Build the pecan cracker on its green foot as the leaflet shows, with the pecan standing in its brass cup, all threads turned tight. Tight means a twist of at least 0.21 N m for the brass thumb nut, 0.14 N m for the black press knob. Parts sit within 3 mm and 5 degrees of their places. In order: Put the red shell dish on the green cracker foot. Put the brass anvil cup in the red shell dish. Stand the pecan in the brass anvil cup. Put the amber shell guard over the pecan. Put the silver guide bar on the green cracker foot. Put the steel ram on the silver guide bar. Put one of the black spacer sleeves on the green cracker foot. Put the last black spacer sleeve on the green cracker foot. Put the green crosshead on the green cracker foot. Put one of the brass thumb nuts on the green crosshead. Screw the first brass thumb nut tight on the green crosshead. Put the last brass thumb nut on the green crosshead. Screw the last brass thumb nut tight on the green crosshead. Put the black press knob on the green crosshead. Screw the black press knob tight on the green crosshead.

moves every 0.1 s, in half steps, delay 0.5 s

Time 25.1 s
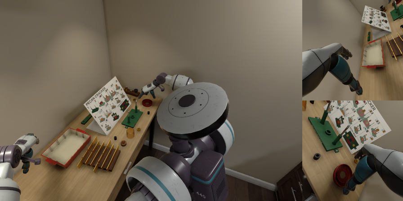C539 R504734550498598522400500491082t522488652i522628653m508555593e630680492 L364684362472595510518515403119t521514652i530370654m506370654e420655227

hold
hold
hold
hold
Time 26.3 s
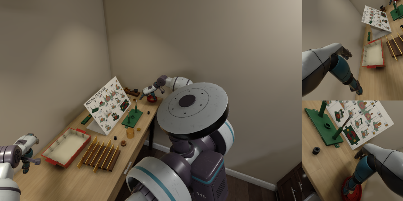C539 R506739553499597522400500498082t522488652i522628653m508555593e631682491 L364684362472595510518515403119t521514652i530370654m506370654e420655227

R523498534502530500500
R519498530502526500500
R514500521502518500500
R507500511500510500500
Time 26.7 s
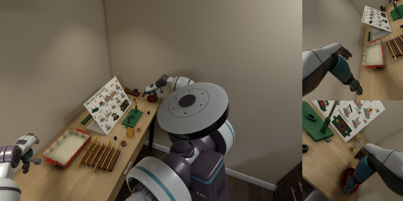C539 R511739561504597522402500521082t522488652i522628653m508555593e633680490 L364683362472595510518515403119t521514652i530370654m506370654e420655227

hold
R500500500
hold
hold
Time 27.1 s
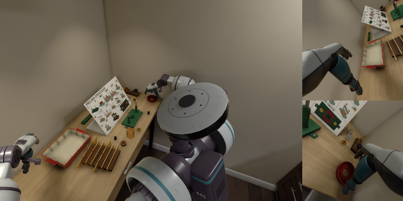C539 R516738567509597521409499541082t522488652i522628653m508555593e633679490 L364683362472595510518515403119t521514652i530370654m506370654e420656227

hold
R500512500
R498526500502500498500
R498532500
R500530502
R502528500
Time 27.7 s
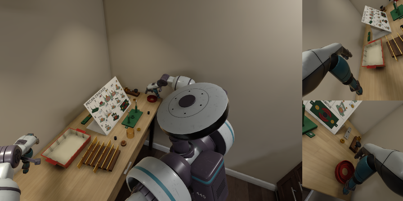C539 R516738568509597521410499543082t522488652i522628653m508555593e633679490 L364683362472595510518515403119t521514652i530370654m506370654e420656227

R500522498
R500512500
hold
hold
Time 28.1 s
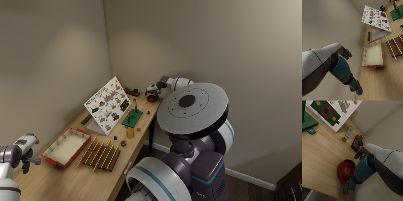C539 R516744568510597521410500543082t522488652i522628653m508555593e633681490 L364684362472595510518515403119t521514652i530370654m506370654e420656227

Rt500503501i500498501
Rt500507501i500495501
Rt500510501i500492501
Rt500510500i500491501
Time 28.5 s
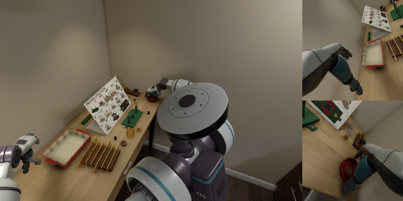C539 R516748568510597521410500543082t522488652i522628653m508555593e633682490 L364683362472595510518515403119t521514652i530370654m506370654e420656227

Rt500509499i500490500
Rt500499500i500496500
Rt500501500i500499500
Rt500507501i500495501m500500497
Rt500515501i500489502m500499496
Rt500515501i500487502
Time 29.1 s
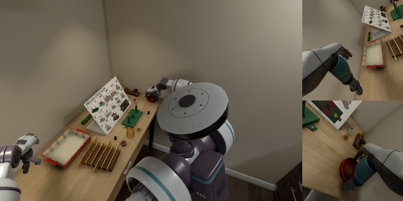C539 R516748568510597521410500543068t522498654i522619655m508555593e633682490 L364683362472595510518515403119t521514652i530370654m506370654e420656227

Rt500515501i501486501m500500496
Ri501486501m500500496
Rm500500496
Rm500500496
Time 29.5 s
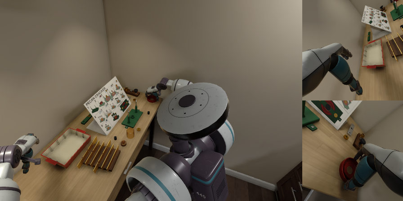C539 R516748568510597521410500543065t522500653i522616655m508555593e633682490 L364683362472595510518515403119t521514652i530370654m506370654e420656227

hold
R498496498m500500496
R496478496
R495456491m500500496
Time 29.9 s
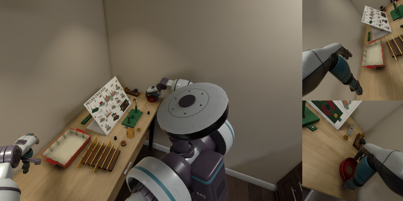C539 R516748568510597522410500543063t522501654i522615655m508554587e633682490 L364683362472595510518515403119t521514652i530370654m506370654e420656227

R484436474500498500500
R474426453500494500500m500501498
R465422441500492500500
R462424438498490500500
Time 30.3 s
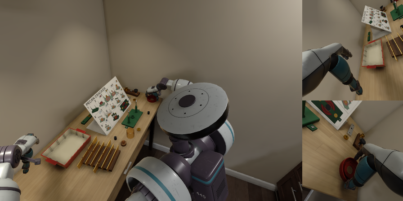C539 R516747568510597521410500543063t522501654i522615655m508554583e633682490 L364684362472595510518515403119t521514652i530370654m506370654e420656227

R462428438498490500500e491484507
R462428436498490500500
R462428436498490500500
R460428436500490500500
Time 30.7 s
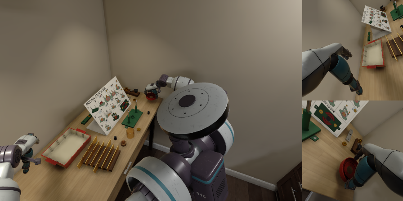C539 R513735563509597522409499541063t522502654i522615655m509555579e634679490 L364683362472595509518515403119t521514652i530370654m506370654e420656227

R462426436500492500500
R462426436498492500500
R460428436498490500500
R460430434498488500500
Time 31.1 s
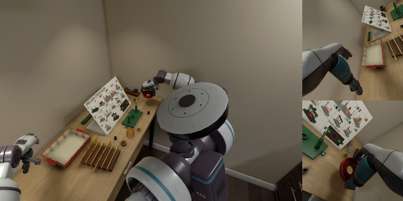C539 R505719549508597523406499535063t522502654i522615655m508555579e632676492 L364683362472595509518515403119t521514652i530370654m506370654e420656227

R458436432500484500500e458492516
R456446428500482500500e454492516
R453470421498484500500e450502515
R451500419498488500500
